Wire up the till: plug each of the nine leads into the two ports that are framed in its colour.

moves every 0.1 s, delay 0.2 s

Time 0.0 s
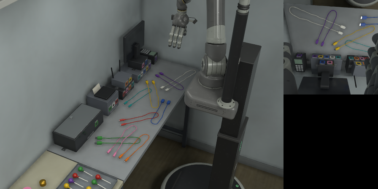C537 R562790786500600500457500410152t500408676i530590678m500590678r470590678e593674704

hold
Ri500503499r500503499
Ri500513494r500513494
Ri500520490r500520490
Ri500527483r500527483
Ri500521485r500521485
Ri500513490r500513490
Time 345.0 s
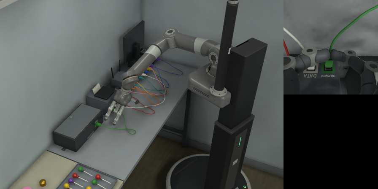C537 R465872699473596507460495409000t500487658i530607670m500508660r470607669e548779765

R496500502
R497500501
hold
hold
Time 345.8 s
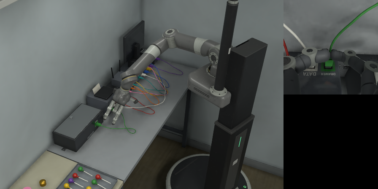C537 R464872700473596507460495408000t500487658i530607670m500508660r470607669e548778764

R494501503498499491500i500502499r500502499
R492500504498499494500
R491499505499500497500
R493499504i500499500m500496498r500499501e498504497
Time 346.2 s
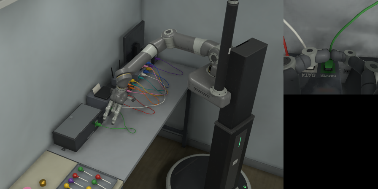C537 R462873700484599503461497408000t500487658i530610668m500508660r470610668e545777762

R493499504i500498501r500498501e498502498
Ri500498501r500497501e499500499
Rr500498501
hold
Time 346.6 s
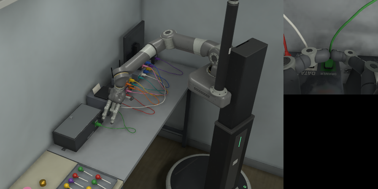C537 R461873701486599503460497408000t500486658i530609669m500509660r470608669e544778761

hold
R496500502499500501500
R497501502498500501500
R497501502497500501500
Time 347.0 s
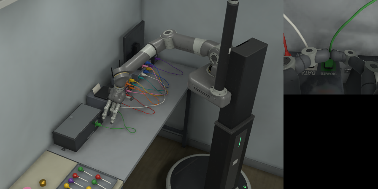C537 R461872701485599503460496408000t500486658i530608669m500508660r470607670e544778761

R497501502497500501500
R497501502500499500500
R497500503504499499500
R495500504504500499500
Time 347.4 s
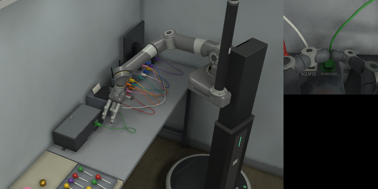C537 R461873701484599499460493409000t500486658i530608669m500509660r470607670e546779762

R493500504
R491500505499500501500
R490500506498500501500
hold
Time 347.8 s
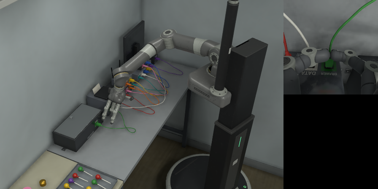C537 R461873701486599503460497408000t500486658i530608669m500509660r470607670e544777761

hold
R493501504
R493501503
R495501502
R498500501
R499500500
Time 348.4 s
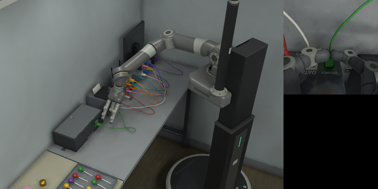C537 R460873702485599501459495409000t500486658i530608669m500508660r470607670e544778761

R501500500r500501500
R501500499t500501499i500504497m500499499r500505497
Rt500499500i500511492m500503500r500512492
R500500499t500497500i500516489m500507500r500514489
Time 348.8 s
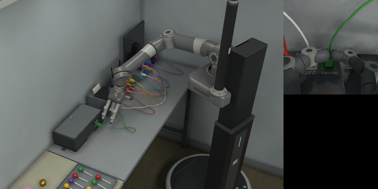C537 R460873702485599501460495409000t500486658i530608669m500508660r470608670e544778761

Rt500496500m500507500r500512491e501505500
Ri500507495r500505496
Rt500497500r500504496
hold
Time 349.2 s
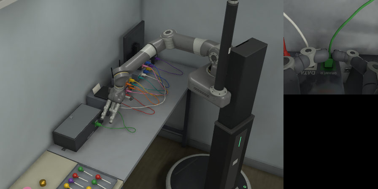C537 R460873701485599501460495409007t500484658i530622659m500514660r470621661e545779761

hold
hold
R500500501
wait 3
R501498500t500500501
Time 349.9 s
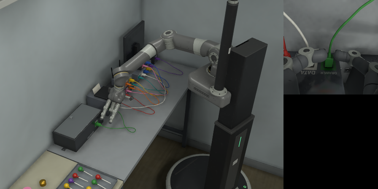C537 R460873701485599501460495408011t500481658i530625657m500516660r470625657e545779761

R502495500t500496500m500504500
R504491499t500491500m500510500
R507486497
R511478497
R515471498e507482509
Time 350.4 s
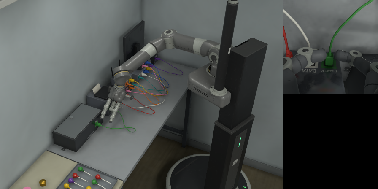C537 R461870701485599501460495408019t500478658i530625657m500520660r470625657e545777762

R520464498e511479512
R525460498e512476512
R528458499e514474512
R529457500501501499500e515472511
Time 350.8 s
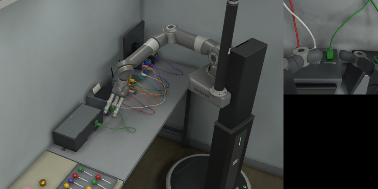C537 R468858700484599501460495408030t500473658i530625657m500526660r470625657e549770766

R528456501e516471510
R529457504500501498500e519475511
R528456510e524472512
R528457516e529473513
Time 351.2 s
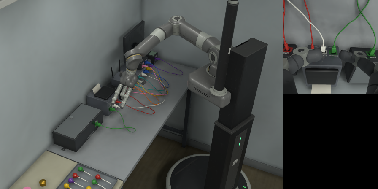C537 R480840700484599502459496409030t500472658i530625657m500526660r470625657e556758772

R529459522501500498500e533474513
R528459527501501498500e537475513
R528459531e543477513
R528459533e545478510
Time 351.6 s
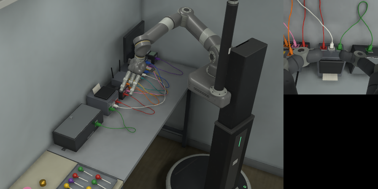C537 R493821706485599503459496409030t500472658i530625657m500526660r470625657e569746778

R528460534501501498500e545477507
R527460534e545478504
R527460534e548479502
R528460535500501498500e547480499
